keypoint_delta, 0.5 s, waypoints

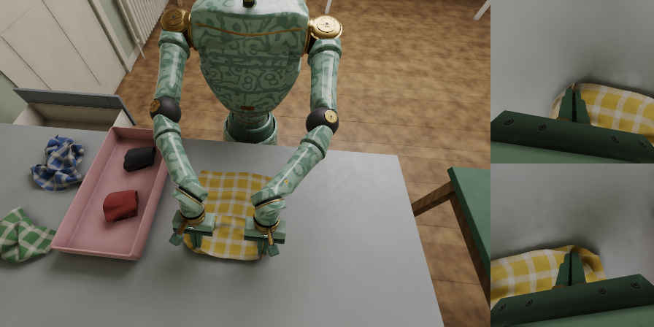R -155 732 154, -5 93 -37, -99 -1 11, 2. L 45 734 134, -3 93 -37, -99 0 10, 4. Base. Camera 764, -1 86 51, 100 1 0

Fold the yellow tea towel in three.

R500506497495501501504501500 L499507496504499500495499501 B500500500
